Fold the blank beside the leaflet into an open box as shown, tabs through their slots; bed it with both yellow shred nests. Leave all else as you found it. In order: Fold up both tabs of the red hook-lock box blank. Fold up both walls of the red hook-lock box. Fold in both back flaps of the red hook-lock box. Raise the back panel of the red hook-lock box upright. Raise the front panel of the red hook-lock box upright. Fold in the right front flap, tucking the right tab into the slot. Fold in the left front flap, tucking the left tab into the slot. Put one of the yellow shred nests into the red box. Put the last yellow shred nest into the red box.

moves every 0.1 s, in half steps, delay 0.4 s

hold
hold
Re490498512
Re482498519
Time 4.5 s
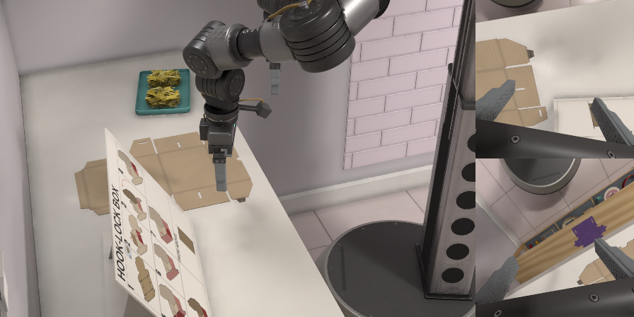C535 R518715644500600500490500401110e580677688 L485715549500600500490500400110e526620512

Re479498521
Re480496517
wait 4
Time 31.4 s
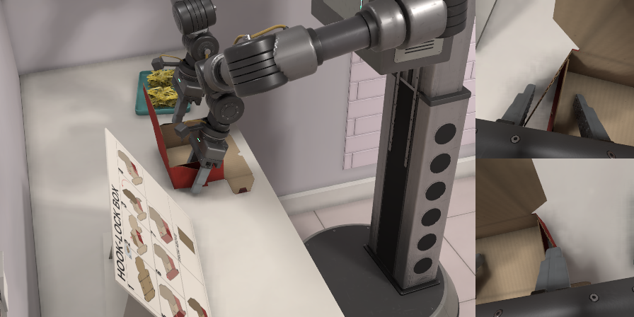C535 R455732624467594491471499596000e454638678 L464744578460591488470499595056e502646536

hold
hold
R502500501
R509486505502500494500
R524472511502502486500e498470506 L500500500e501498498
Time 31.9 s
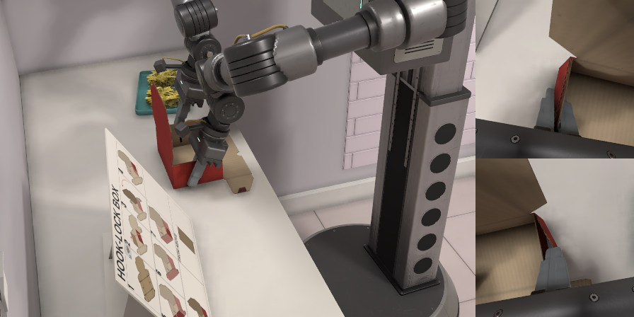C535 R455732624467594490471500596000e454638678 L464744578460591488470500595003e502646536

R563472519501522477500e499464496
R606484524499544468500e503464476
R628504512498564464500e504494459
R626524497500572465500e508526454
R613544486506570466500
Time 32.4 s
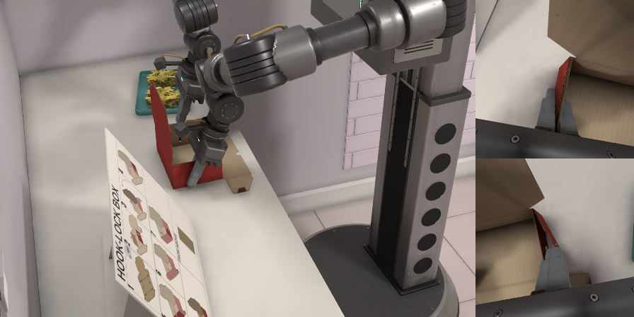C535 R459729626473596492473500596000e454633679 L464744578460591488470499595003e502646536

R592556480509562471500
R562556481507546477500
R538548486505530483500
R516528495503516490500
R507510498
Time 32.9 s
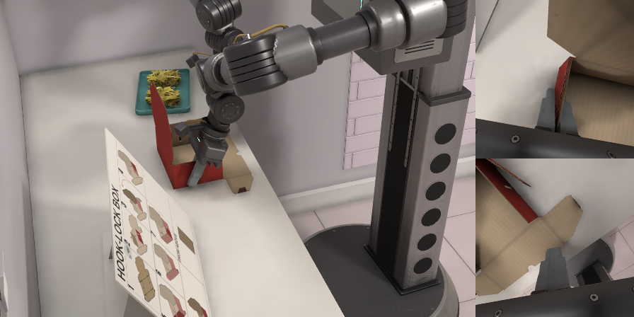C535 R489734627500600501529499596000e456640668 L464744578460591488470499595003e502646536

hold
hold
R494510500500498500500
R487518500
R487518500
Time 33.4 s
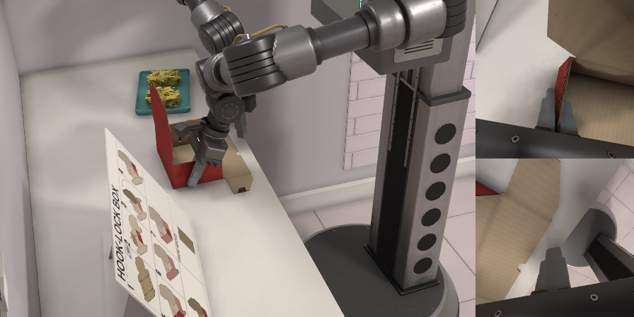C535 R496742624510599503547492588000e457647667 L464744578460591488470500595003e502646536

R489514496
R489508496
R489502496
R487500496499500502500
R492494498
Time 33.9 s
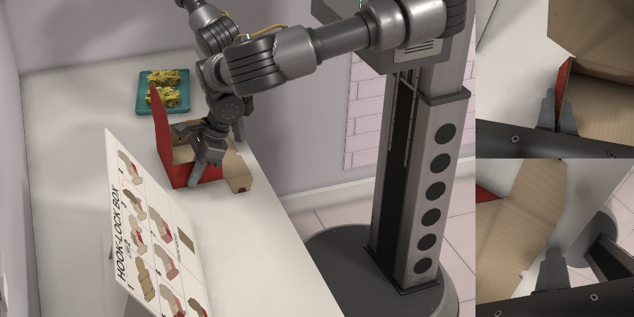C535 R493745624510599504546492588000e458649667 L464744578460591488470500595003e502646536

R495486496499500504500 L499502502500500500500
R497480497496500505500
R495472496495500509500
R489464495496498513500
R479458494495490517500
